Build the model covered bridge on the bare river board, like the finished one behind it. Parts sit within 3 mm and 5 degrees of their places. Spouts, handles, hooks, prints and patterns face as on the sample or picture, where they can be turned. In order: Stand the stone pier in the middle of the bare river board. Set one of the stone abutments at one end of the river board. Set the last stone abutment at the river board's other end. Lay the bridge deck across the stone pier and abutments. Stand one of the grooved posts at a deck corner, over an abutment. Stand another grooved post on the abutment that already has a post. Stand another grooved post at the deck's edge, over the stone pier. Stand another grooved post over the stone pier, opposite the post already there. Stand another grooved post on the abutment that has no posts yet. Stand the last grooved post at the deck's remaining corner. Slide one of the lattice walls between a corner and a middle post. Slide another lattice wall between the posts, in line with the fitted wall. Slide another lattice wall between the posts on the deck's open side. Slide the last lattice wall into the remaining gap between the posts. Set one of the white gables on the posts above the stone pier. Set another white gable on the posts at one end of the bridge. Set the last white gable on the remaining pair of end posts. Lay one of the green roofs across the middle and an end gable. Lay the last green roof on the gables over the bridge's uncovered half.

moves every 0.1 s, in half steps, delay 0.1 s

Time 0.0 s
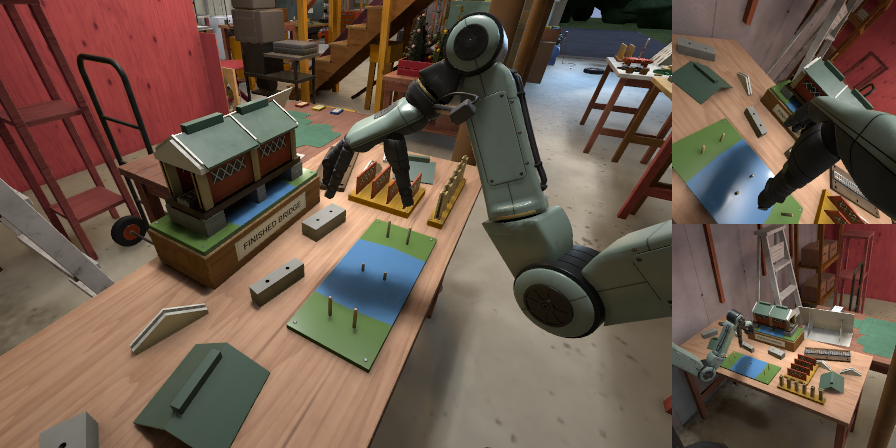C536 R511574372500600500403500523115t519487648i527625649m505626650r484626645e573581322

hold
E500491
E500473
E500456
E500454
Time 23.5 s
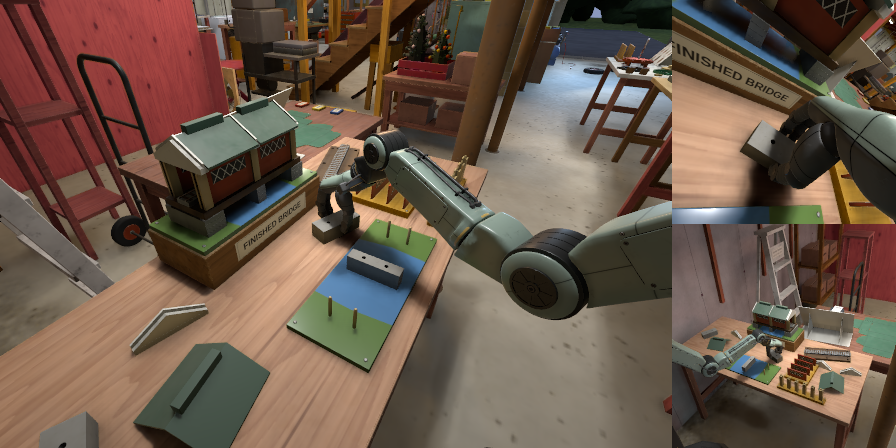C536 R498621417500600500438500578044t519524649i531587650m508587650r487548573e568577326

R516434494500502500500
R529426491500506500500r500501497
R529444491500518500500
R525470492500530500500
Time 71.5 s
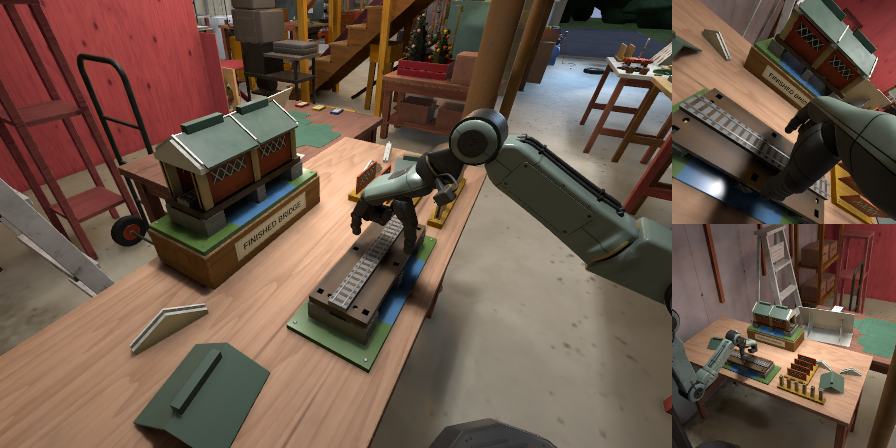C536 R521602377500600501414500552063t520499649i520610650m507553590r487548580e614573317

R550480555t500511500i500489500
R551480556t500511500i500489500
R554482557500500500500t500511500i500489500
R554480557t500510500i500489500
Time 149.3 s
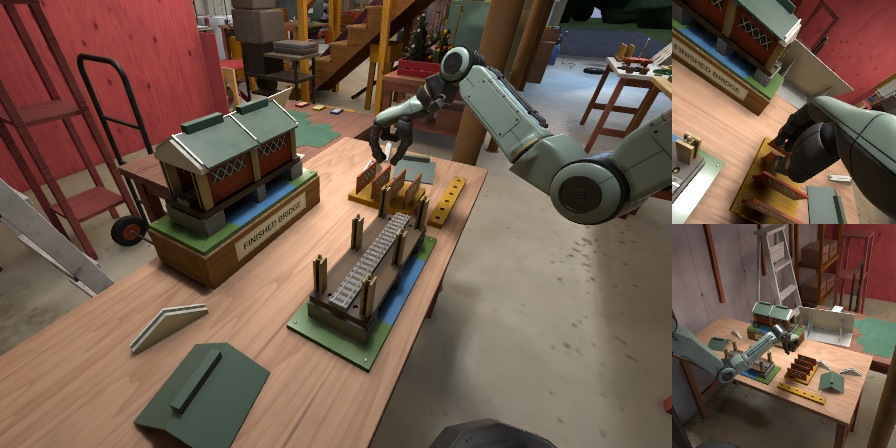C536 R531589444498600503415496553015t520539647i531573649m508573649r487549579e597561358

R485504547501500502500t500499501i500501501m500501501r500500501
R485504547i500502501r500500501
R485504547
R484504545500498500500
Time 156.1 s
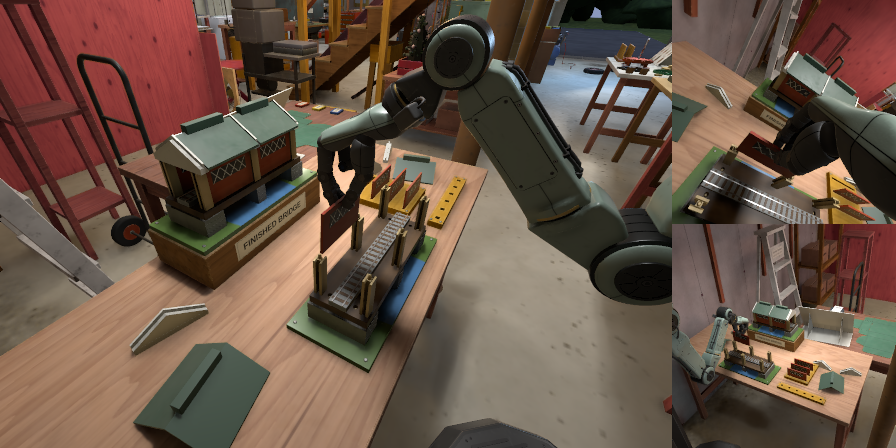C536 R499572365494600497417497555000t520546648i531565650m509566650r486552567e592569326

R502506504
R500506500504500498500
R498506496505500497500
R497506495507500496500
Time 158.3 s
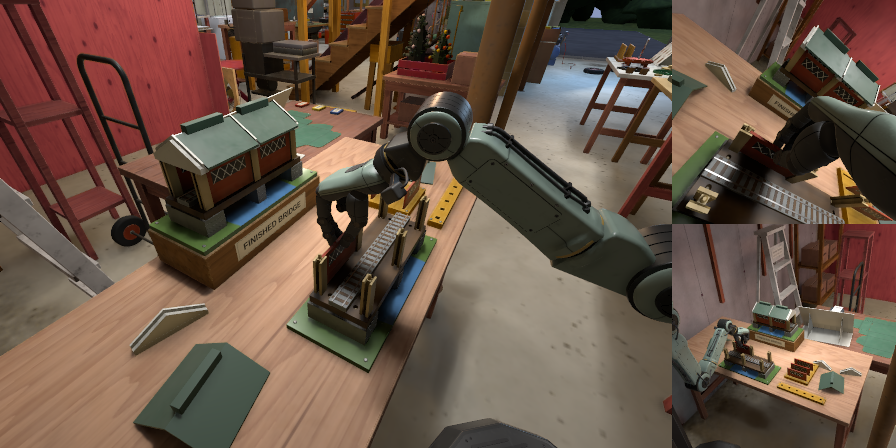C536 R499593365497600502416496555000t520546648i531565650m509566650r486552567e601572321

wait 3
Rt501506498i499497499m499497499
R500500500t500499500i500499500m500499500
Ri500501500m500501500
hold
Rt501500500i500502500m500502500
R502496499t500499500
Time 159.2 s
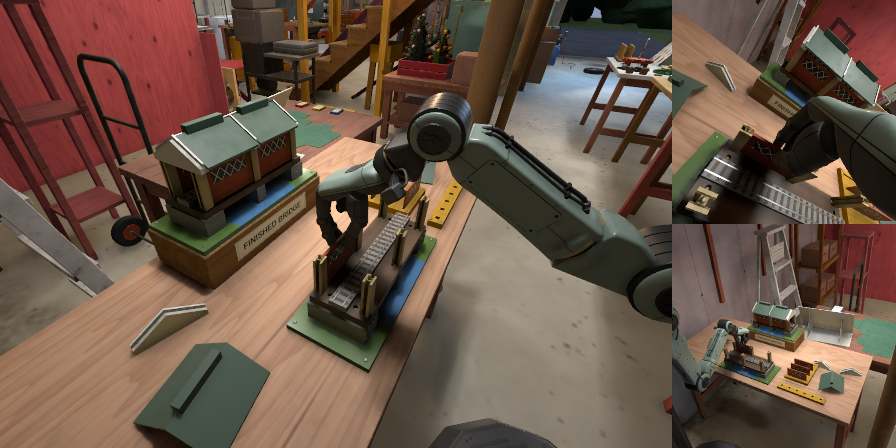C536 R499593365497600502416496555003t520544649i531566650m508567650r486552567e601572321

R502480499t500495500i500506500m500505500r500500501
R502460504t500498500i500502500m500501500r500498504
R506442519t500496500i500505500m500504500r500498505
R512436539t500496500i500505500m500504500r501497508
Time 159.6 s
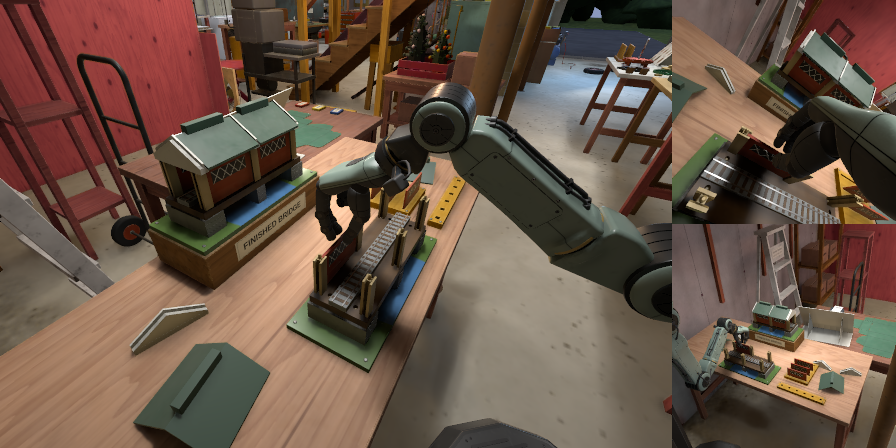C536 R499589365496600502416496555010t520541649i531570650m508570650r486552568e600571321

R522458566t500497500r501498507
R530484589r501499506
R533498598500498500500r500500504
R533500598
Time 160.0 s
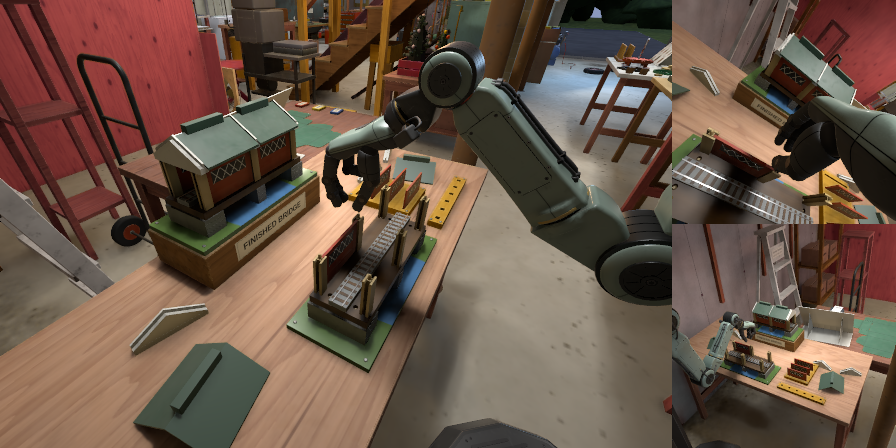C536 R504580379497600501416496555017t520538649i531575650m508574650r487548577e595570328

R533500598
R532500596
R534500596
R535500597502498499500
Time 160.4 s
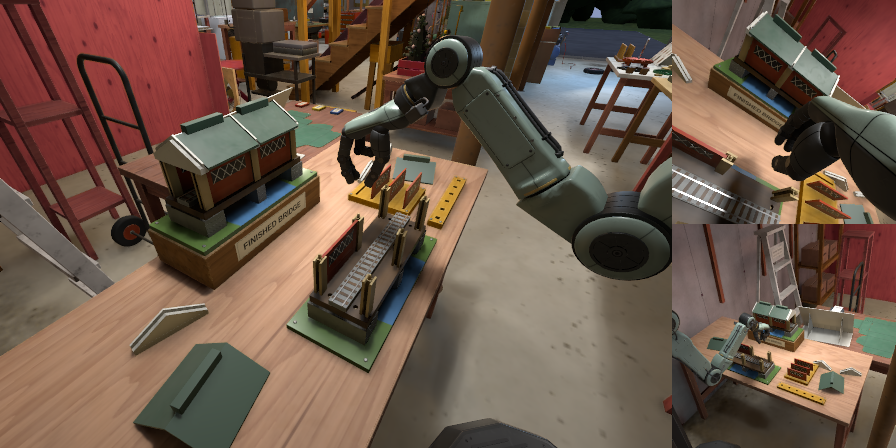C536 R511580401496600501416496554018t520538649i531575650m508574650r487549579e594568337

R535500597
R532498596
R532498596
R534500596500500500500
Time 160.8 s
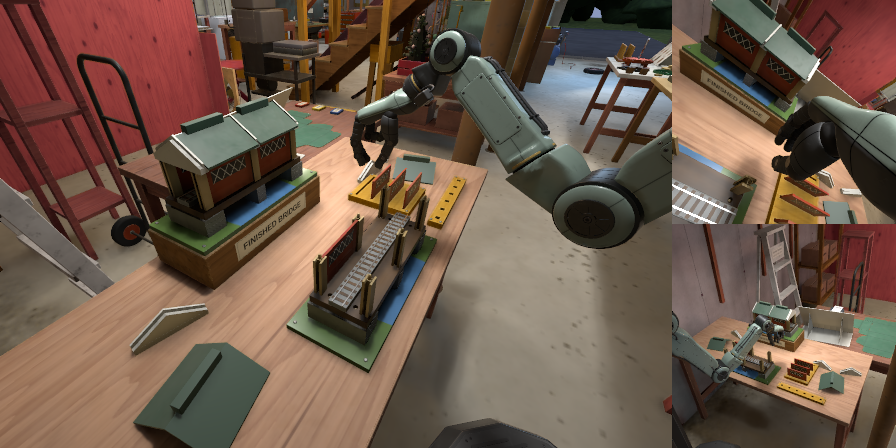C536 R518580423497600501415496553018t520538649i531575650m508574650r487549579e593564349

R534500596500498500500
R532500596
R531508595
R532520588503500501500
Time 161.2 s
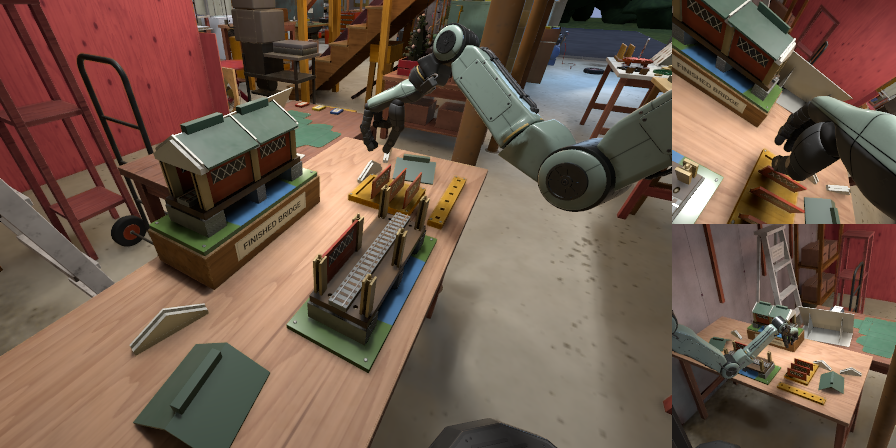C536 R526580444497600501415497552018t520538649i531575650m508574650r487549579e593557363

R526538573
R519554556
R512568535
R508574519
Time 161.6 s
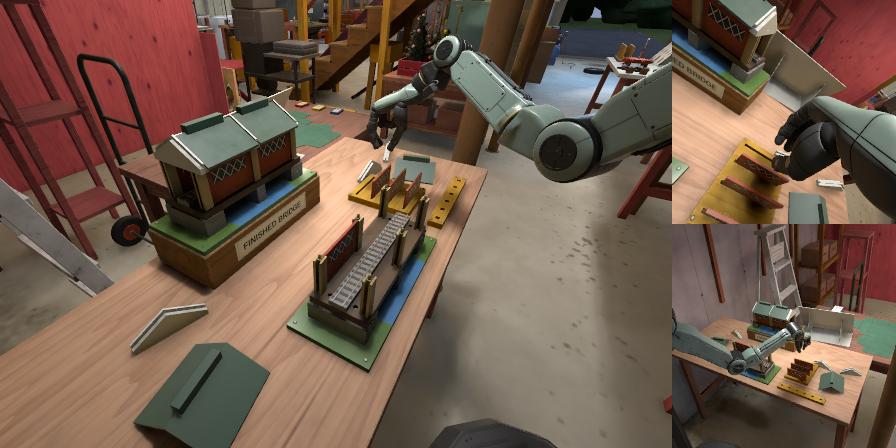C536 R532588461496600501414496552018t520538649i531575650m508574650r487549579e594551372

R501560506
R497542499
R498522496
R499506498
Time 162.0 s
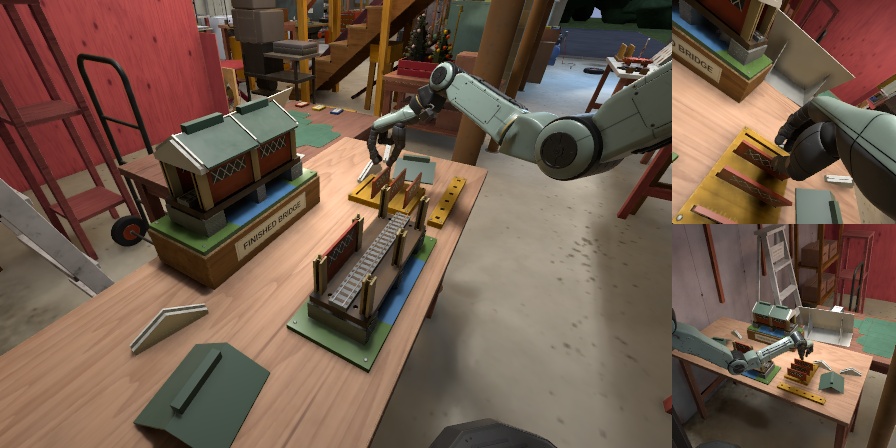C536 R533601464496600501415496552018t520538649i531575650m508574650r487549579e595551372

hold
hold
R500514500500498500500
R500528500501498497500t500502500i500497500m500498500
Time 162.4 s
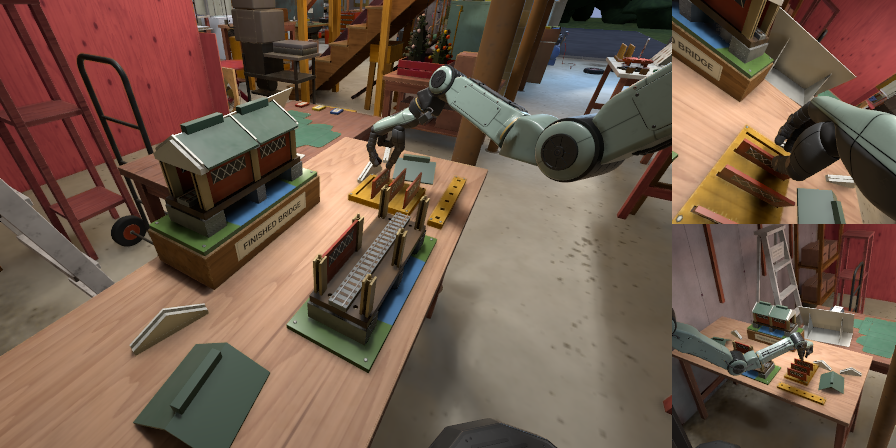C536 R532602464496600502414496552018t520538649i531575650m508574650r487549579e595552372

R500532500t500505500i500494500m500495500
R499530498500500500500i500494500m500495500
R500522500t500505500i500493500m500495500
R502516499t500504500i500493500m500494500
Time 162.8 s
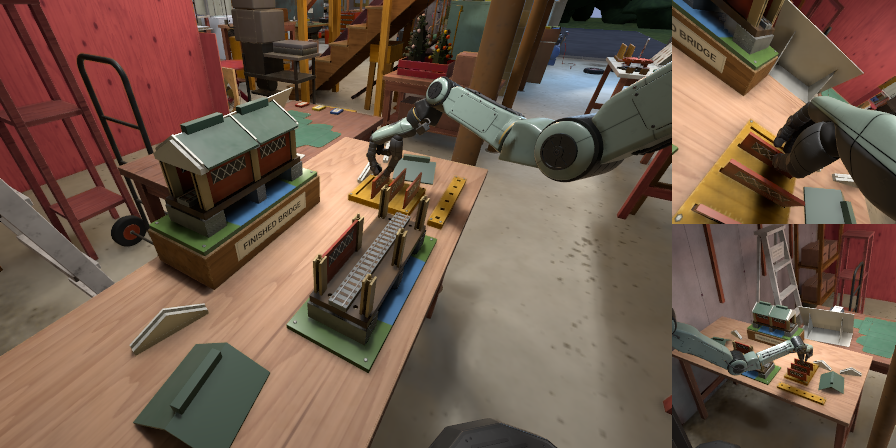C536 R532609464497600502414497551008t520542649i531569650m508570650r487549579e595552372

Rt500504500i500493500m500495500
Ri499497499m500494500
Rt500505498i499497498m499499499
Rt501510497i498495498m499498498r500500497
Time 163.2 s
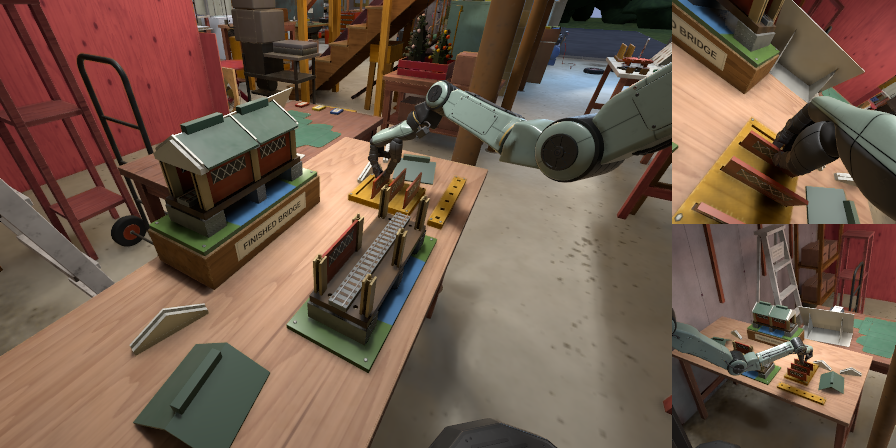C536 R533610464497600502414497551002t520543649i531565651m509565651r487549579e595552372

Rt501514495i498493498m499496497
Rm500495497r500500496
R500500500t501513496i499492497m500494497r500500497
Rr500500497
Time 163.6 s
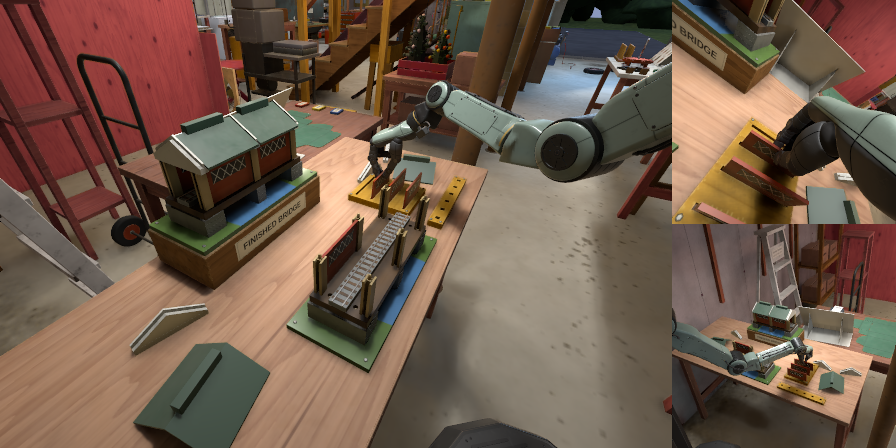C536 R532610464497600502414497551000t520545648i530565651m508565650r487549576e595552372

R500496500r500500497
R500480500r500501497
R500458500
R501430497r500501497
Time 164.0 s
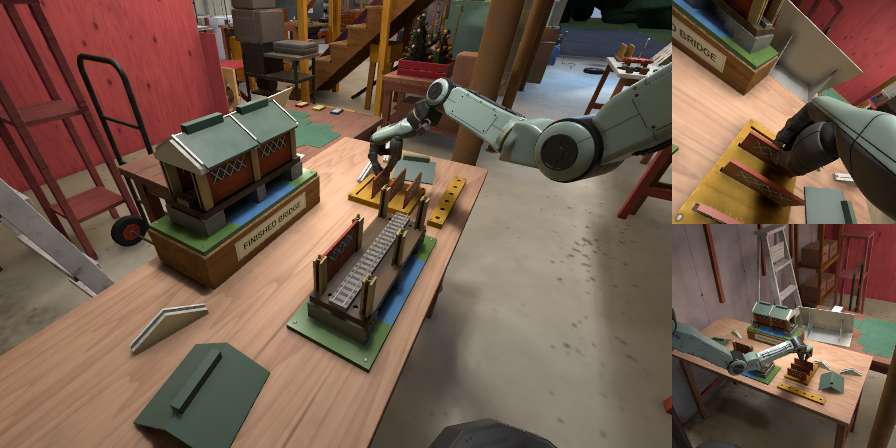C536 R532607464497600502414497551000t520545649i532564650m508565650r487549572e595552372

R499408494
R499398485r500501497
R496398475
R494404460
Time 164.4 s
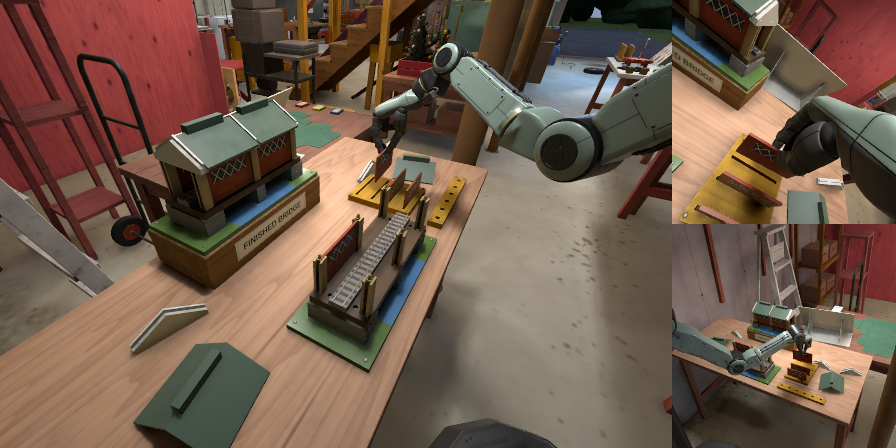C536 R532587461497600503414496551000t519545649i531564650m508565650r487550569e595552372

R494410447
R491422430
R489436417
R488452406496500500500
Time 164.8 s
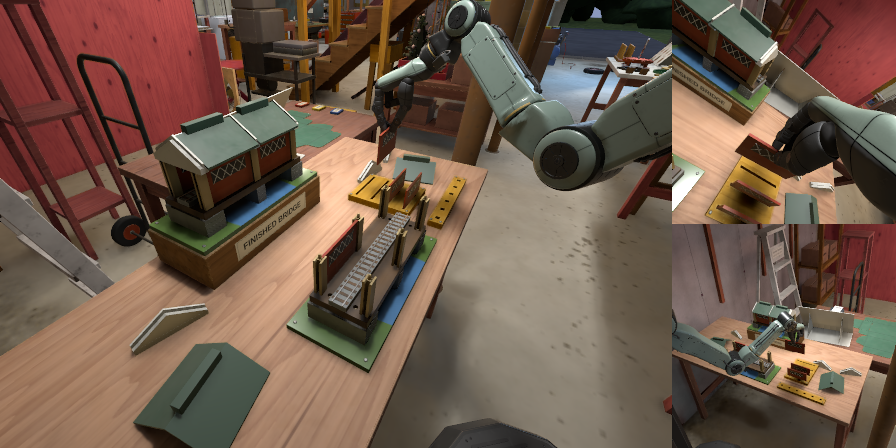C536 R531568448497600503414496551000t519545649i531564650m508565650r487551568e593554369

R486468398
R487482396496498500500t503514496m499495498r500501499
R487490396
R486496394496500500500
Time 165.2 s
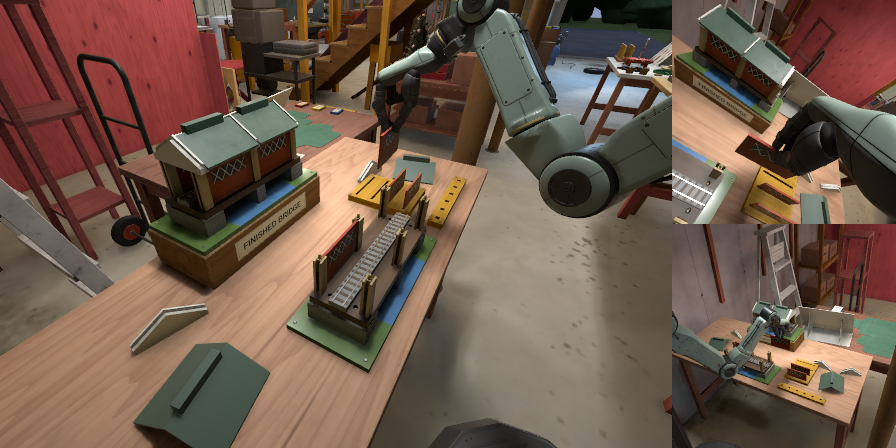C536 R528562426496600501414496551000t519545649i531564650m508565650r487551568e593559358

R487500391
R487502391
R486500394496500502500
R486500394
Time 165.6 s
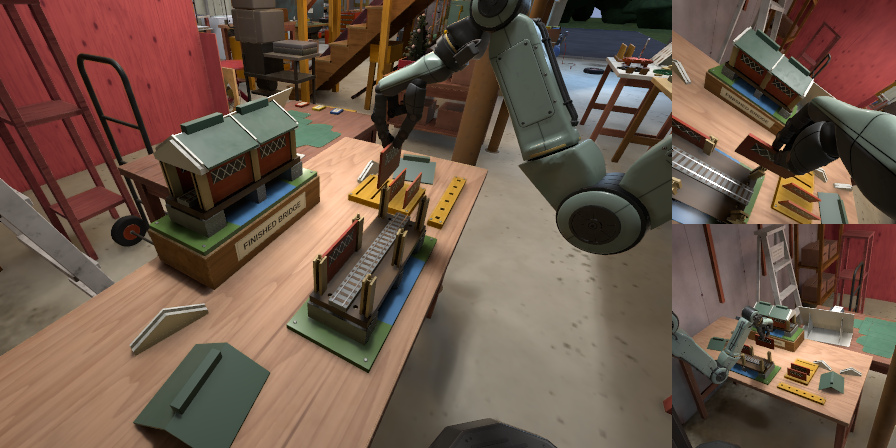C536 R525561402496600500414496551000t519545649i532564650m508565650r487552567e594565345

R488502393
R488502393497498499500
R486500394496498500500
R486500394
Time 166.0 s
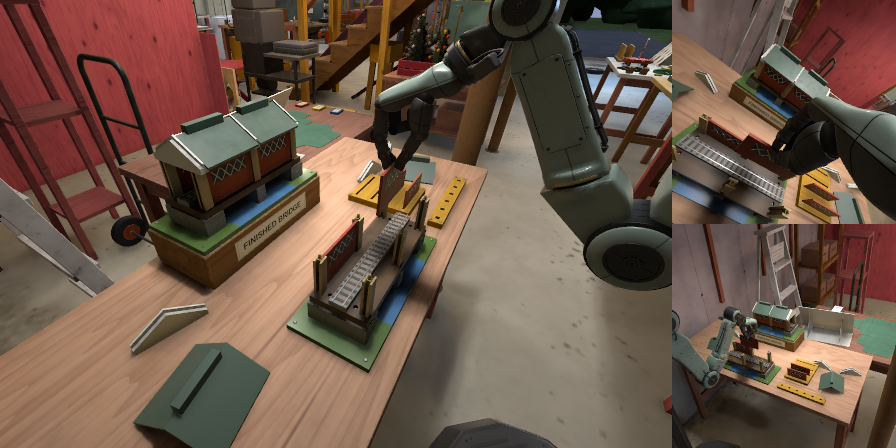C536 R522562378495600499414496551000t519545649i532564650m508565650r487552567e597569332

R488502397
R490518410
R491532430496500502500
R494538460
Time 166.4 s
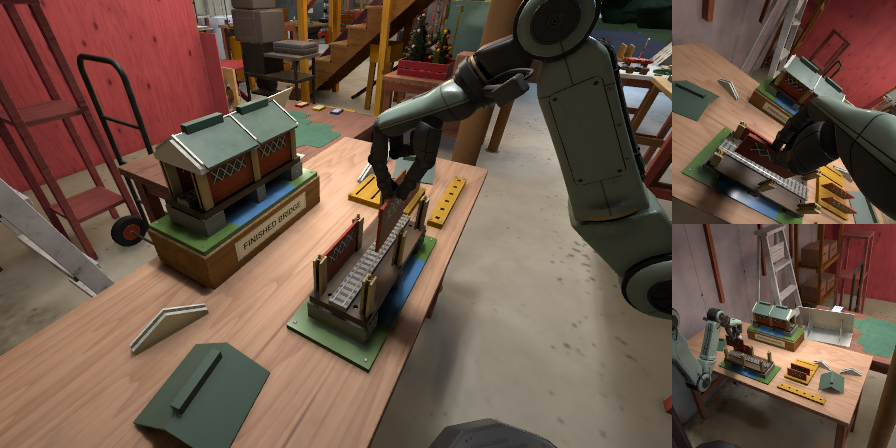C536 R519564357495600498414496551000t519545649i532564650m508565650r487552567e601572322

R498536488
R500522500
R500508500
hold
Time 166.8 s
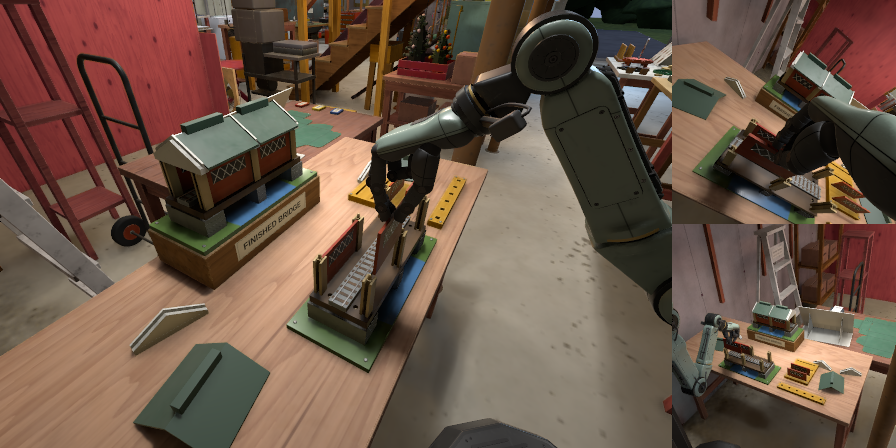C536 R519570353494600497414496551000t519545649i532564650m508565650r487552567e608573318

hold
hold
hold
R497498504502506499500
R496498505502510499500
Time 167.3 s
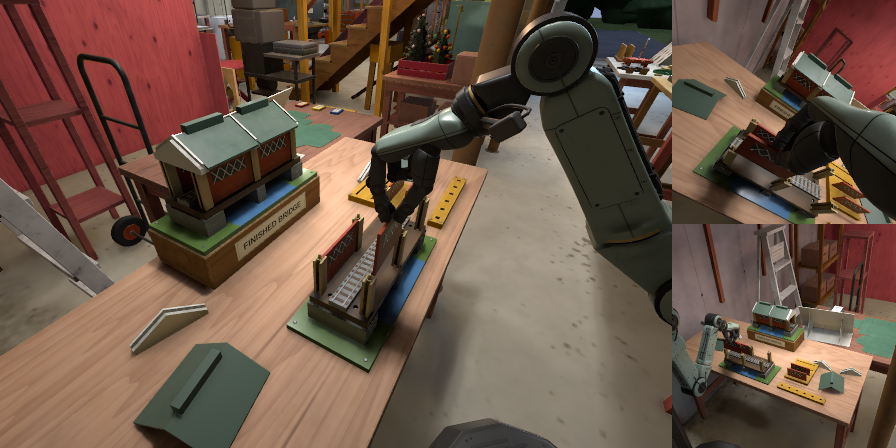C536 R519570353494600497414496551000t519545649i532564650m508565650r487552567e608573318

R496504502502508499500
R498510501
R501512502
R504510503498500501500
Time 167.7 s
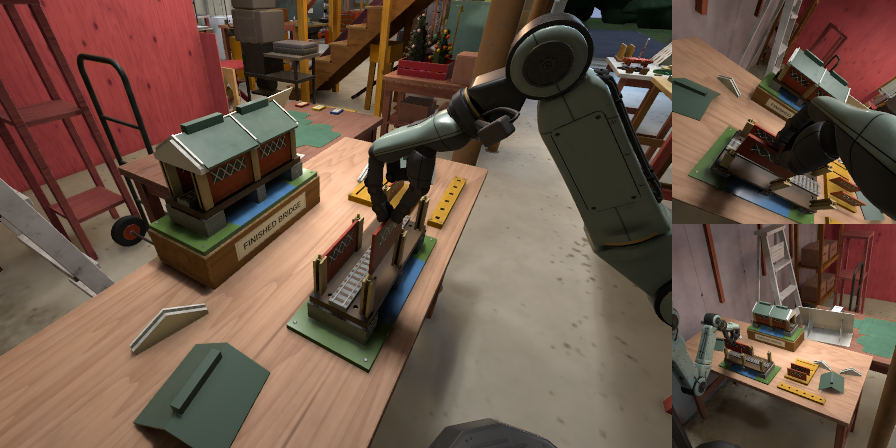C536 R518571354495600499417496556000t519545649i532564650m508565650r487552567e608573318

R502510504
R503512505500500500500
R501514502504500498500
R499514498504500495500
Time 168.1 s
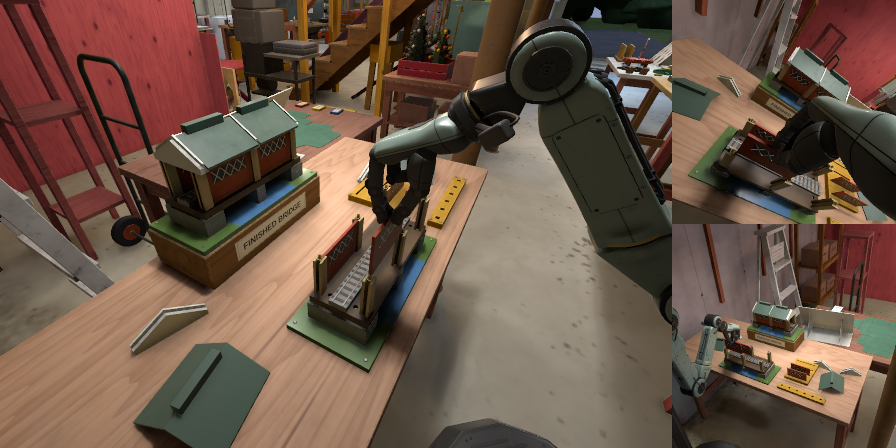C536 R518572354494600498417496556000t520545649i532564650m508565650r487552567e609573318

R498516496506500494500
R497516495506500494500
R497514495
hold
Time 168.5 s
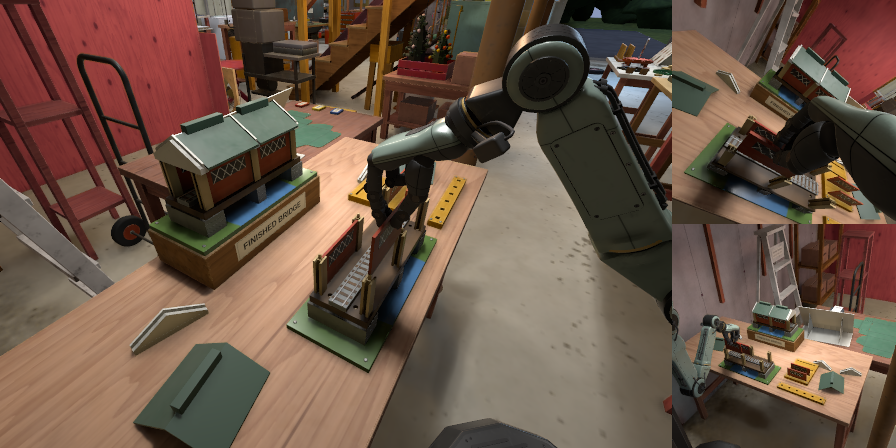C536 R518574354497600503417496556000t520545649i532564650m508565650r487552567e609573317

hold
hold
hold
R500518500
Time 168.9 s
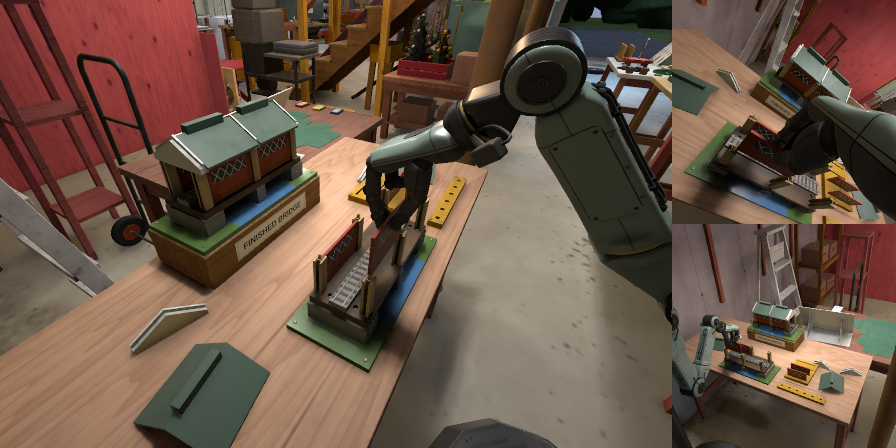C536 R518574353497600503417496556000t520545649i532564650m508565650r487552567e609573317

R500534500
R503546501
R503550501
R500550500
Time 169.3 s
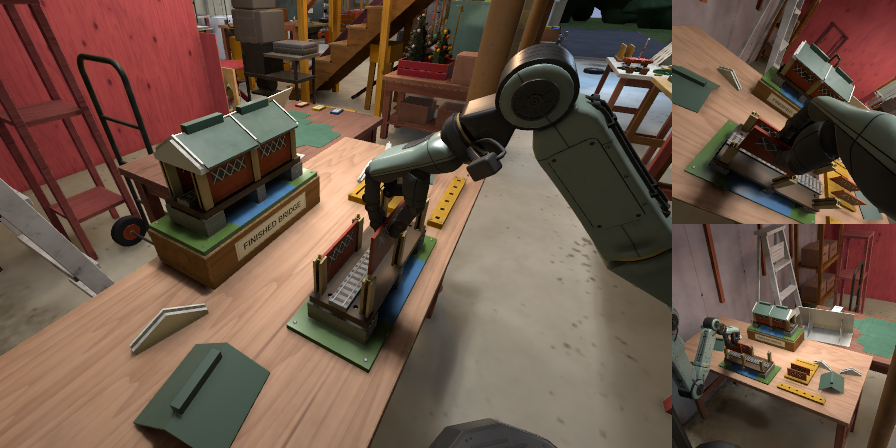C536 R518579354497600503417496556000t520545649i532564650m508565650r487552567e612573316

R500550500
R502550499
R500550500t501515495m500497499
R500544500
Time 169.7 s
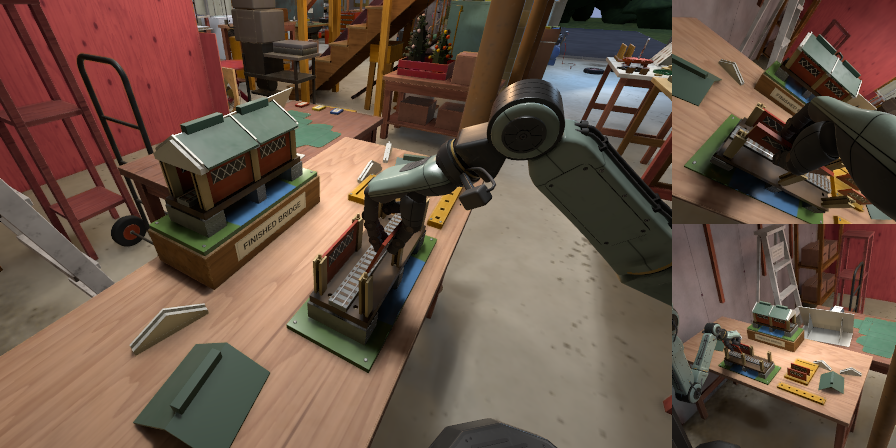C536 R518587353497600503417495556001t520544649i531563650m508564649r487552566e617574314

R498530501500500500500
R500520500
hold
Rm500499500
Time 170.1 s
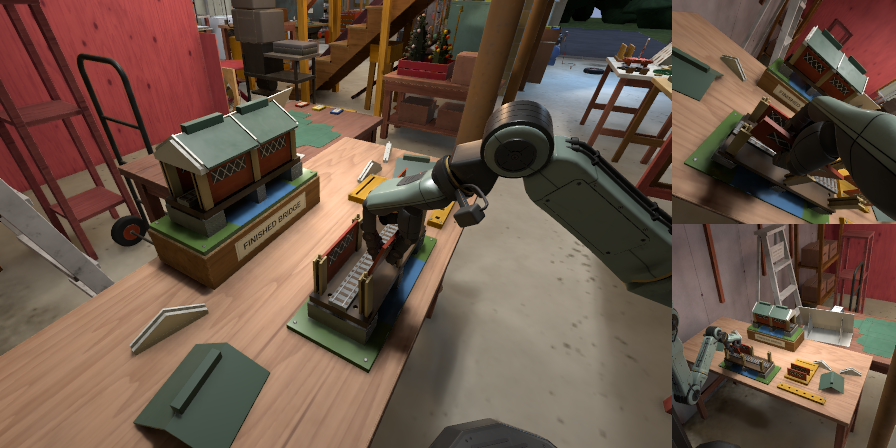C536 R518592354497600504417496555001t520543649i531563650m508563649r486553567e620574313

hold
hold
R500498500
R500484500
R500472500
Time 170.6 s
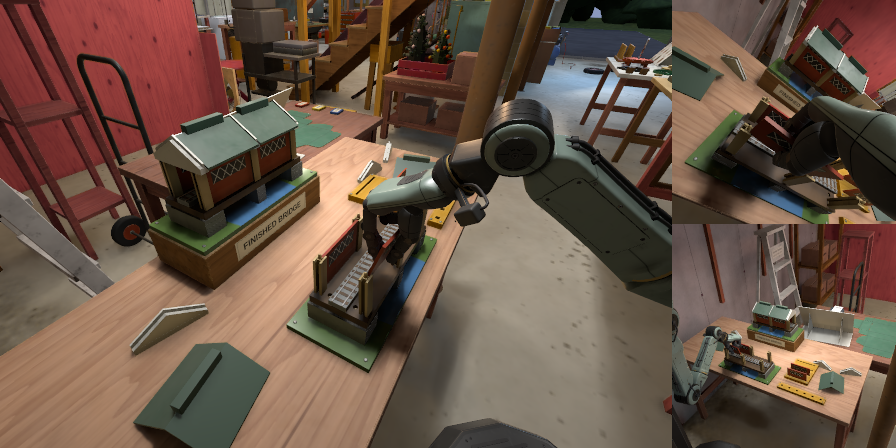C536 R518591353498600503417496555001t520543649i531563650m508564649r486553568e619574313

R500466500
R500464500
R500466500
R500466500
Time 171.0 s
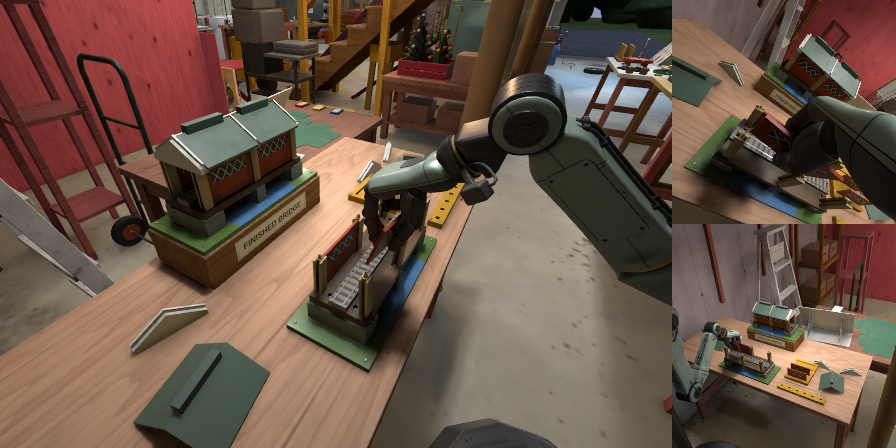C536 R518584353497600503417496556001t520543649i531564650m508563649r487552568e616574314

R500466500
R500466500
R500466500
R500466500t500517494
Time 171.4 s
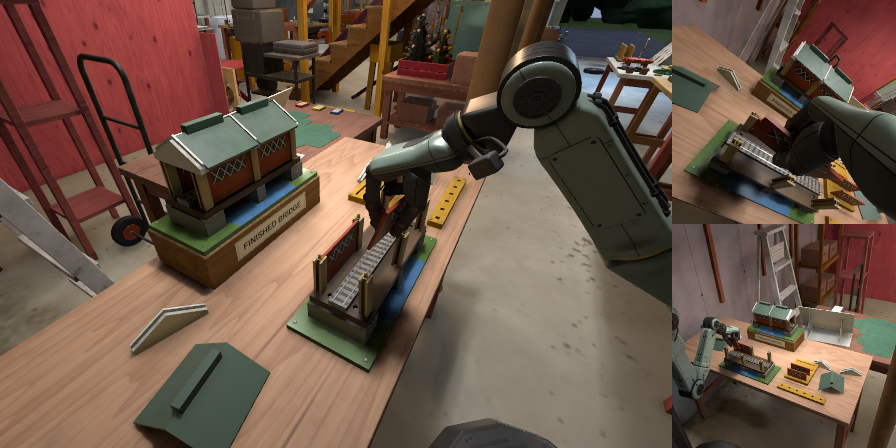C536 R518577353497600503417496556001t520543649i531564650m508563649r487552568e612573316

R500468500
R500472500500500500500
R500476500501500502500
R502486499503500505500
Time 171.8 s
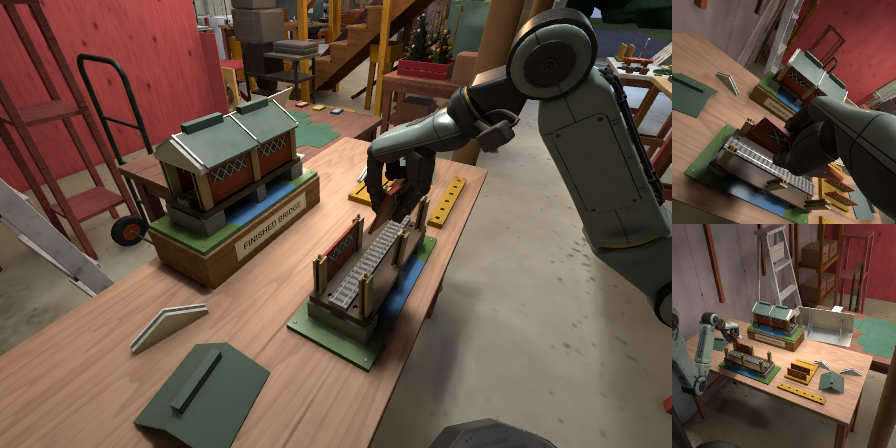C536 R518570353497600503417495556001t520544649i532564650m508564649r487552568e606573318

R502494499502500508500
R502500499502500508500
R502500499502500508500
R502500499502500508500
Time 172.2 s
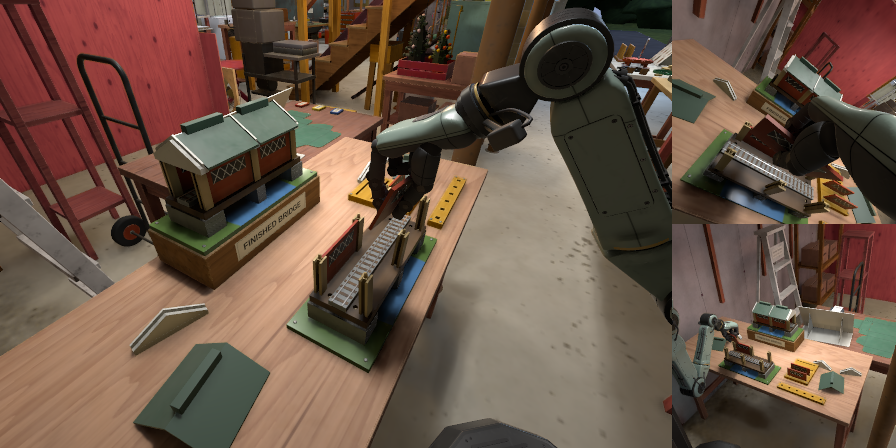C536 R518568353491599505418490556001t520544649i532564650m508564649r487552568e609573317

R502502499503500510500
R502500499503500510500
R502500499502500508500
R500500500502500508500
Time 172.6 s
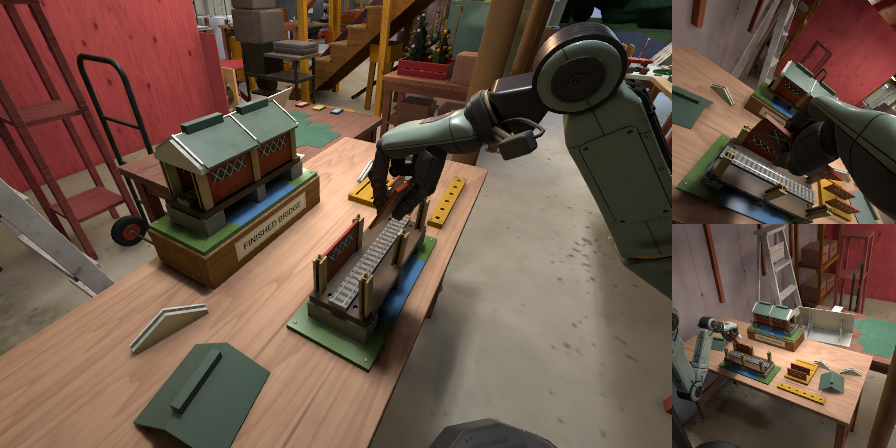C536 R518568353484599507418483555001t520544649i532564650m508564649r487552568e614574315

R502500499502500508500
R502500499502500508500
R502500499502500508500
hold
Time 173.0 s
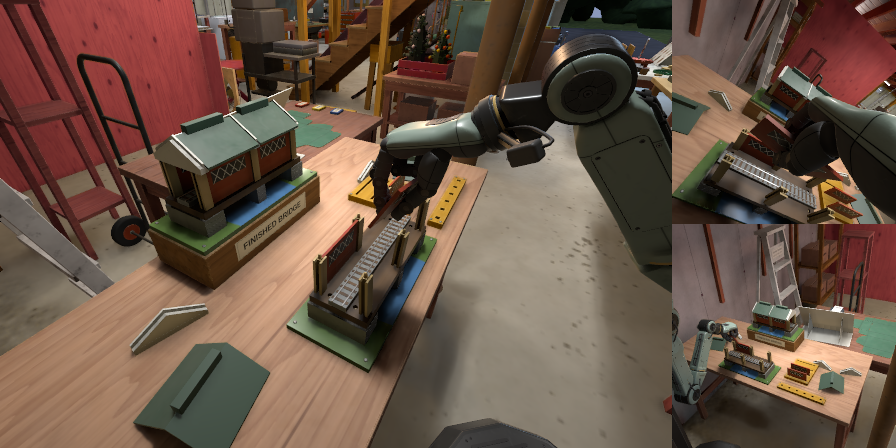C536 R518568353479597509420477555001t520544649i532564650m508564649r487552568e619574313

R500500500501500502500
hold
hold
hold
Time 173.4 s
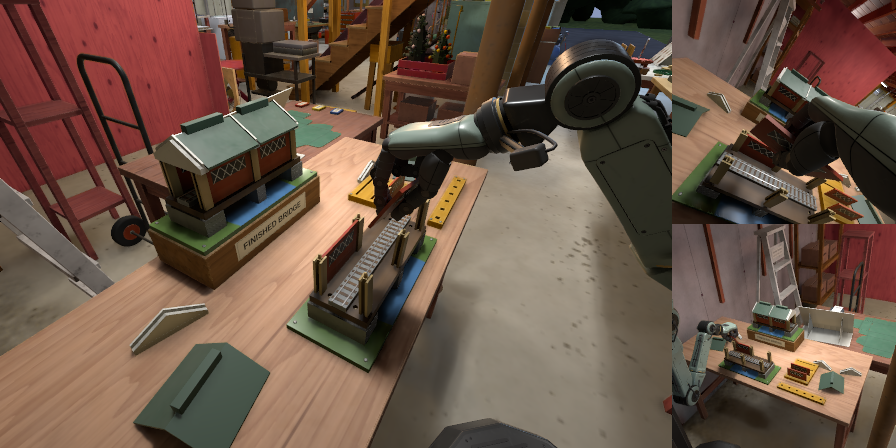C536 R518568353477597509420476555001t520544649i532564650m508564649r487552568e621574313

R499504519499500494500
R498510538498498488500
R495514550496496484500
R494514556495496482500
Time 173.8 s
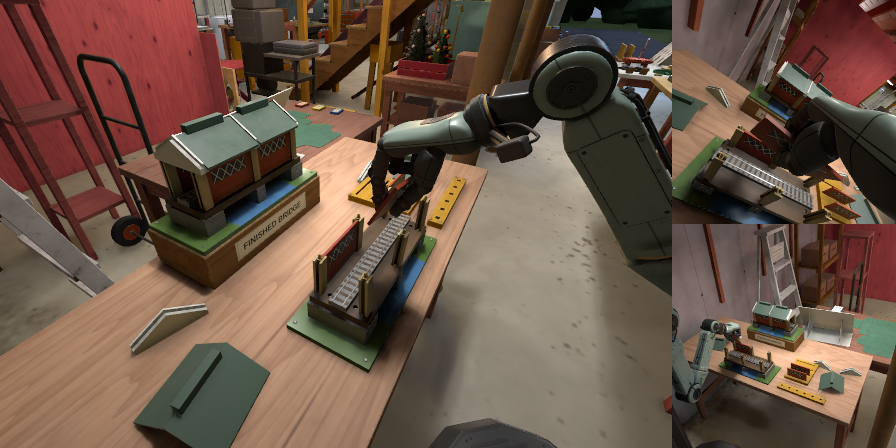C536 R518570358483598508418481554001t520544649i532564650m508564649r487552568e617574314

R495512557494496481500
R496512556494496481500
R496514556495496482500
R496514556497496481500
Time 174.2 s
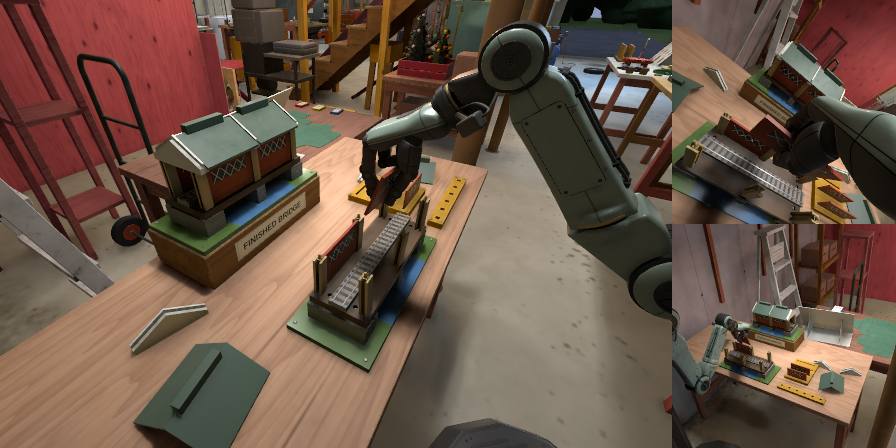C536 R517573371497600503415496552001t520544649i532564650m508564649r487552568e604572322

R496514555497496481500
R496514555495496482500
R496514556495496482500
R496514555497496481500
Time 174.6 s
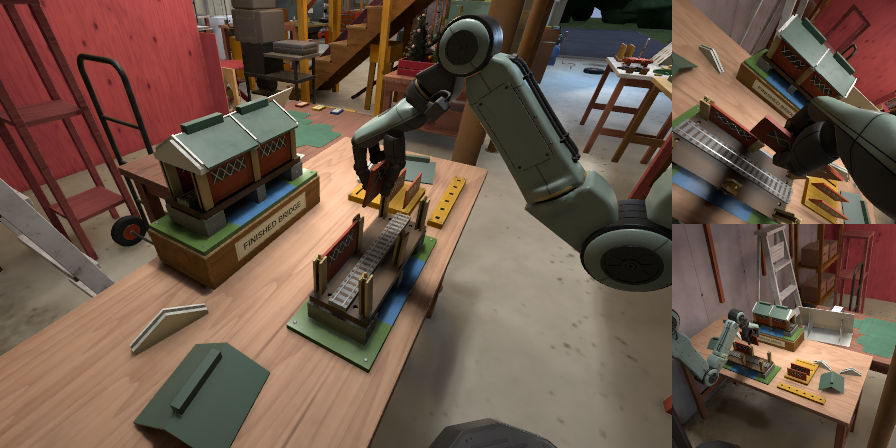C536 R517577383512599499413511549001t520544649i532564650m508564649r487552568e594569331

R494512549497496481500
R495512541496498484500
R497514529498498492500
R501518518501498497500t499516494i497492497
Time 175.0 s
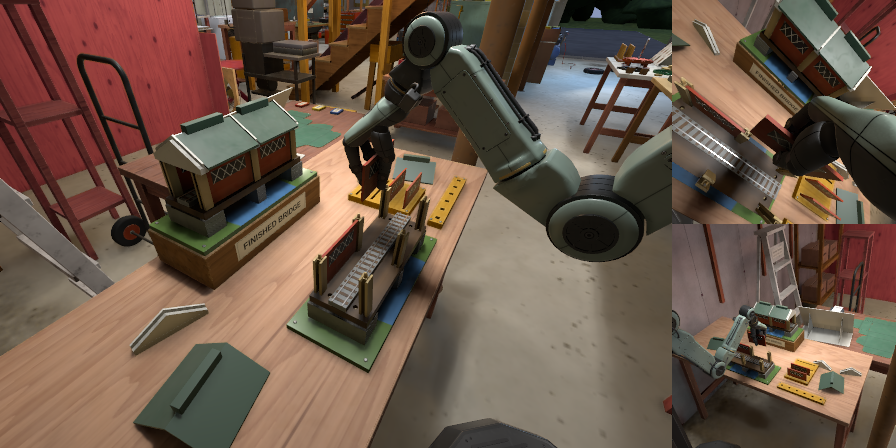C536 R516580394525597495414524546001t520544649i532564650m508564649r487552568e586564340

R502522508
R502524504
R501524502
R498522501
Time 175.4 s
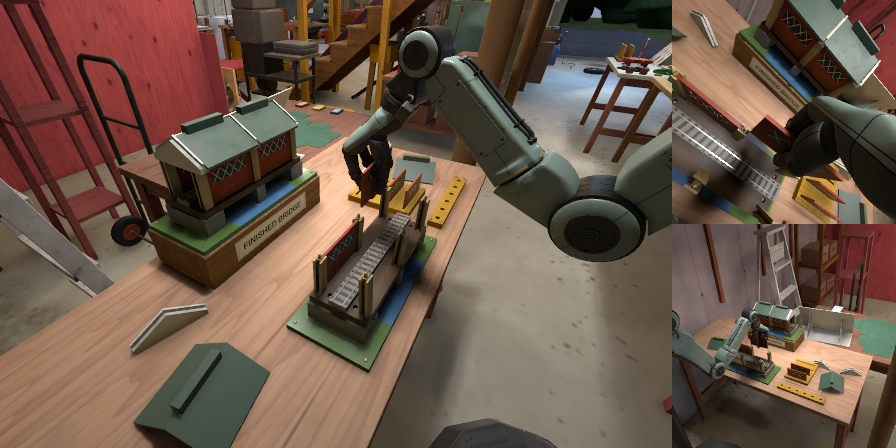C536 R517585396525597496414524545001t520544649i530564650m508564649r487552567e587565341

R500514500
hold
hold
hold
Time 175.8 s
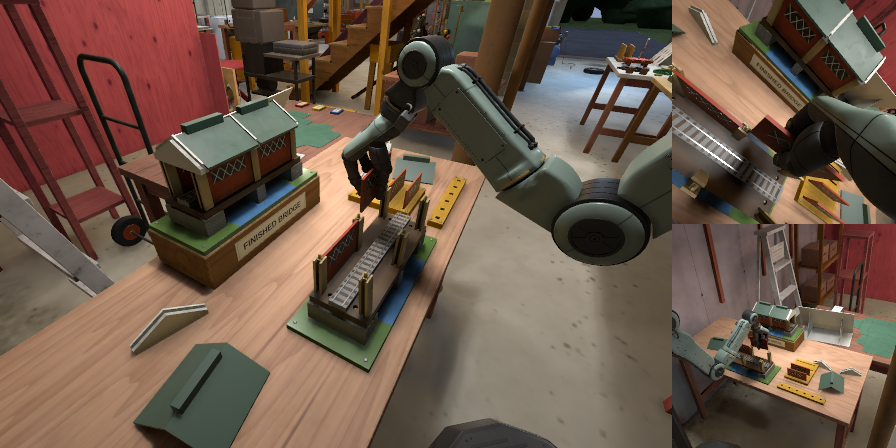C536 R516587396525597496414524546001t520544649i530564650m508564649r487552567e588565340

hold
R497504499497500499500
R497510499
R500510500
R500510500
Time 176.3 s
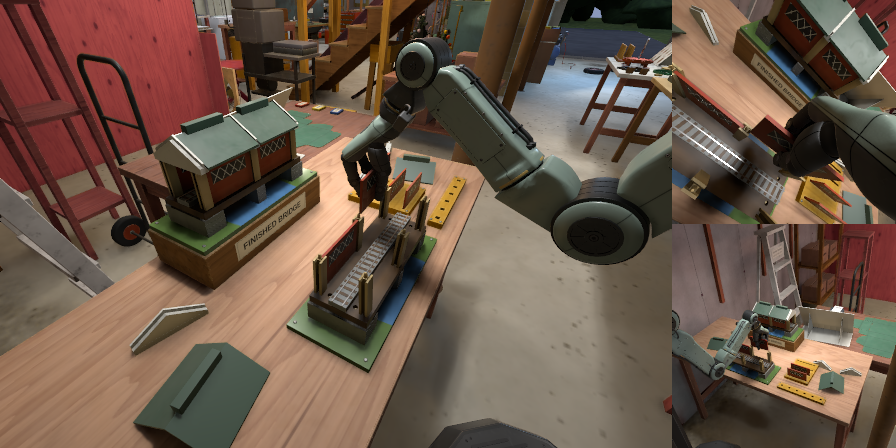C536 R516588395525597495414525545001t520544649i530564650m508564649r487552567e588565340

R498508496
R497506495
R499506498496502502500
R500506500495502503500
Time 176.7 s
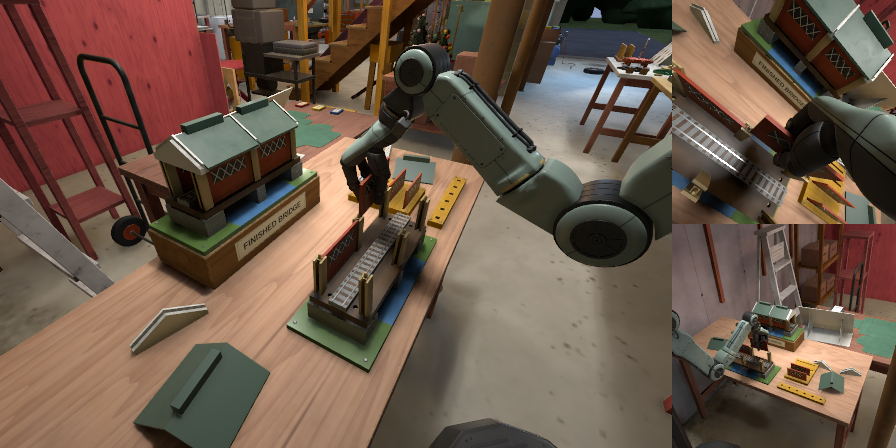C536 R516590395525597495414525545001t520544649i530564650m508564649r487552567e588566339

R501506502493500504500
R502506504493500504500
Ri499493498m500499500
hold
